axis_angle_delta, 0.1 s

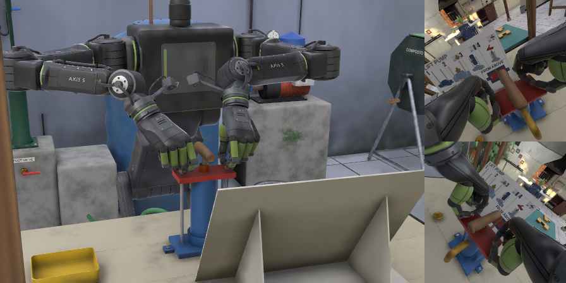R 530 -168 183, 1 19 -98, 91 40 8, 2, tips 18 34 105, 18 58 108, 6 45 63, -10 42 56, -22 42 51. L 534 -67 184, -2 -21 -98, -100 6 0, 2, tips 18 -34 106, 18 -58 108, 7 -44 63, -10 -42 57, -22 -41 51. Base. Camera 1591 -519 612, -89 35 -30, 36 93 1

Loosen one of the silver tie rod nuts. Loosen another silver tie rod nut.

right position: 0.0 0.2 -0.3; rotation: 0.01 -0.19 0.98 14.8; gripper: 0.0; thumb: 0.1 0.7 -0.3; index: 0.2 -0.9 -0.5; middle: 0.0 0.0 0.1; ring: 0.0 0.0 0.1; little: 0.1 0.0 0.0
left position: -0.1 0.2 -0.1; rotation: 0.02 0.21 0.98 27.7; gripper: 0.0; thumb: 0.0 -0.6 -0.4; index: 0.2 0.8 -0.4; middle: 0.0 0.0 0.1; ring: 0.0 0.0 0.0; little: 0.1 0.0 0.0
base: 0.0 0.0 0.0
